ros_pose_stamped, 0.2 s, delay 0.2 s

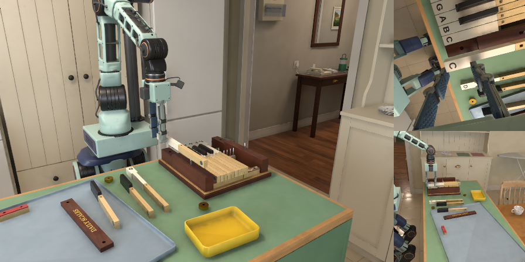R 368 40 129, -1 1 -100, 100 -1 -1, 49. Base. Camera 1254 -379 472, -79 52 -32, 55 84 0
pose: {position: {x: 0.3683, y: 0.0397, z: 0.1286}, orientation: {x: -0.710, y: -0.705, z: 0.001, w: 0.006}}
gripper: {position: 0.0487}
base: {forward: 0.0000, left: 0.0000, turn_left: 0.000}

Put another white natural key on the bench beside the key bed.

pose: {position: {x: 0.3679, y: 0.0114, z: 0.0474}, orientation: {x: -0.710, y: -0.705, z: 0.003, w: 0.001}}
gripper: {position: 0.0395}
base: {forward: -0.0001, left: 0.0002, turn_left: 0.000}
